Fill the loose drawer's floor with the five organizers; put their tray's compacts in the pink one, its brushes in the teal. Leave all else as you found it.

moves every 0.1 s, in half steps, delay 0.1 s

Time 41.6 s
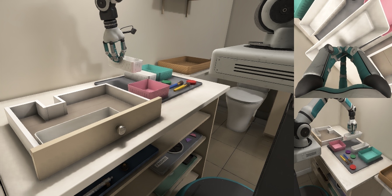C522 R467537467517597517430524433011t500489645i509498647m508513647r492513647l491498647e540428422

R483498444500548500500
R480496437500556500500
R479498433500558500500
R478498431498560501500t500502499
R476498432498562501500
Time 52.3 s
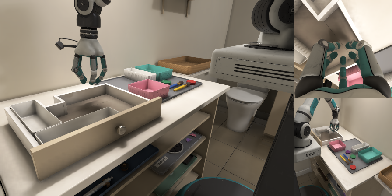C522 R450547410495600496566506575034t500475646i524492646m515520647r485521647l476493646e536426402

R544498594510502492500
R542496595508500492500
R544496596508500492500
R544498596508500492500
R544498594508500494500
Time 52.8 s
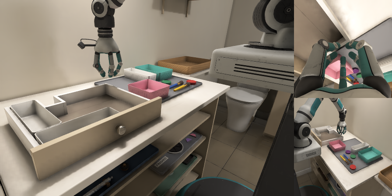C522 R461547434502600503567497575034t500475646i524492646m515520647r485521647l476493646e540424412

R544498594508500494500
R544498594510500492500
R544498596510500492500
R544498596508500492500
R544498594508500492500
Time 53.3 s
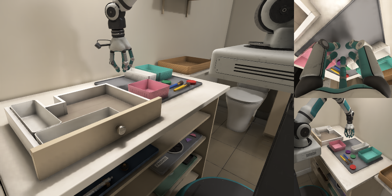C522 R473547464509599511566486574034t500475646i524492646m515520647r485521647l476493646e543425422

R544498594508500492500
R542502591508500494500
R538512582507500495500
R530520561505500496500
R517522536
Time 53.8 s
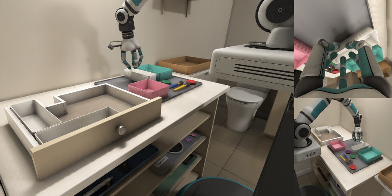C522 R484549488515598516565478573034t500475646i524492646m515520647r485521647l476493646e545428432

R509518516
hold
hold
hold
R504508500502500499500
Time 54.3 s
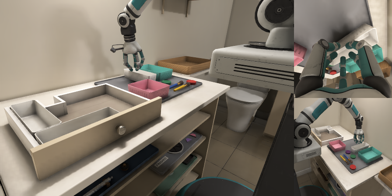C522 R486553492516597517565477573034t500475646i524492646m515520647r485521647l476493646e544431435

R504518500
R504526498
R502528499501500502500t500501500i499501500m499499500r501498500l501500500
R503526501t500504500i496502500m497496500r503496500l504501500
R503520501r503496500
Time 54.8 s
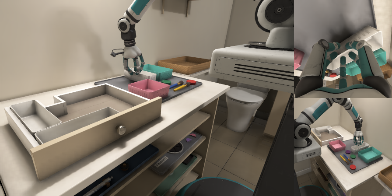C522 R486559491516597518565476572033t500475646i523492646m514520647r486520647l477493646e542433436

R503510501t500504500i495501500m497496500r503495500l504501500
Rt500504500i495501500m497496500r503495500l505501500
Rt500504500i495501500m497496500r503495500l504501500
Rt500504500i495502500m497496500r504495499l505502500
Rt500504500i495502500m497495500r504495499l505502500
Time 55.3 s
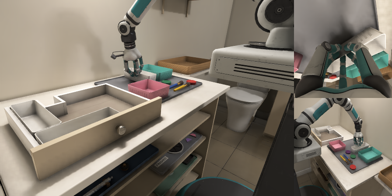C522 R486561492516597518565476572019t500482646i517494647m510514647r490513647l483494647e542435436

Rt500504501i495502500m497495500r502497500l505502500
Rt500504500i494502499m499499499r500500499l505502499
Rt500505500i494503499r500500499l506502499
Rt500506500i493503499m500500499l506503499
R504498498i493503500l506502499
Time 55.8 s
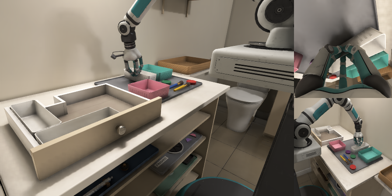C522 R486561492516597518565476572013t500488647i511496648m508513647r491513647l488496647e542435436

Rt500506499i492503500l507503500
Rt500507499i492502500l508503501
R503496501t500505497i491503494m497494497r503495497l507502496
R503488501t500506496r503494497l507502494
R503474501l506501493
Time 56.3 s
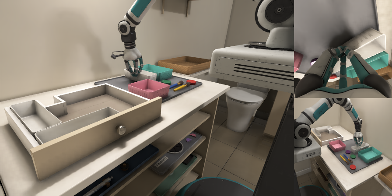C522 R486561491516597518565476572013t500490649i509498651m509514648r491514648l491498651e542435436

R502452499r503494497
R502434499t500504497m497494497
R502428499l506502496
R502428495499502498500i492503495
R495438478i493503495
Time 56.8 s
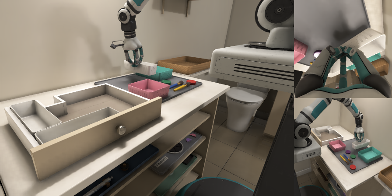C522 R486546491515597518565476572011t500490647i509497648m508513647r492513647l490497647e546428433

R487452464
R489472463i493503496l505502497
R494488474
R497496488t500504498
Ri494504496
